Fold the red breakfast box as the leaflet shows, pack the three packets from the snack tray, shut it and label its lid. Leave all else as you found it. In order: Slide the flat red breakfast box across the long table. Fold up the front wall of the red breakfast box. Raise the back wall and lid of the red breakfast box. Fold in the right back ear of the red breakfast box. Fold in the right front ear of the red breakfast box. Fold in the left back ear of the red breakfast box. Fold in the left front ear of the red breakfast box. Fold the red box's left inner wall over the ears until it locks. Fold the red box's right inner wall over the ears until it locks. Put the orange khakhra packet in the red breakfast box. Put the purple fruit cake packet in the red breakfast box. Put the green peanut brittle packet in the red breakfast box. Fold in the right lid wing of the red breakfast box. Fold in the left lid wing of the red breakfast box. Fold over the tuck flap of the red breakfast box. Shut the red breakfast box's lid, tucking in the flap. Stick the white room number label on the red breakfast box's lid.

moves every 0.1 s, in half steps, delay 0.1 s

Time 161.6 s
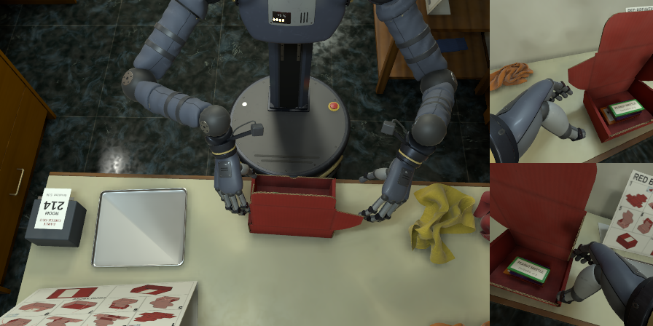C565 R485779359538592497485503401080t515499624i520594625m504594625r487595621l473594607e410761432 L558773352441581501507504600080t514501624i521406625m504405625r487406622l473406607e616780436

R498502500500500500500 L528492497497502512500
R500502500 L512498499
L502502500500500500500
hold
hold
hold
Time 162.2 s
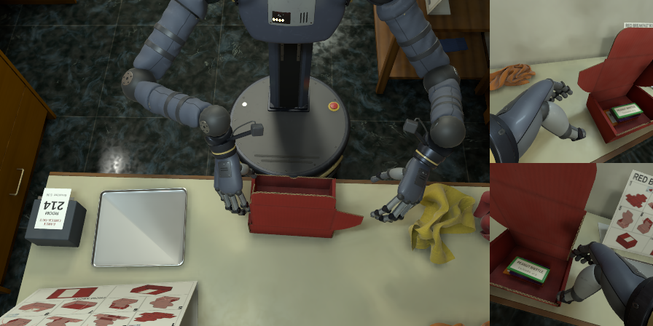C565 R485779359538592497485503401080t515499624i521595626m504594625r487595621l473594607e411761432 L563771351435576500508507599080t514501624i521406625m504405625r487406622l473406607e619780440

hold
R500498504i500499499
R499498506
hold
Ri500501500
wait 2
R500514500 L496500482
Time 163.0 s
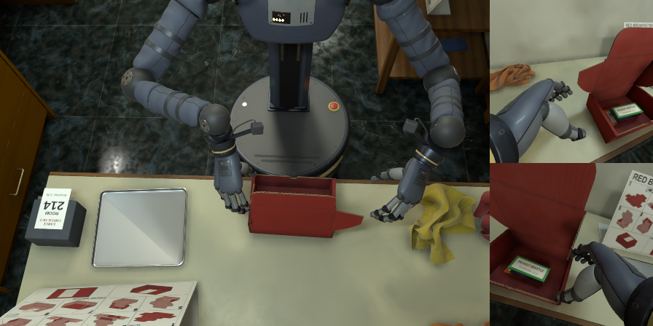C565 R485779359538592497485503401080t515499624i521594625m504594625r487595621l473594607e410761433 L563771351436576500508507599080t514501624i521406625m504405625r487406622l473406607e619780440

R500528500500498500500 L492500461502500500500
R498532502 L484498450504500500500
R496530502 L479498450
R496534504 L471500469
R496542504t498501500e493508511 L465502491
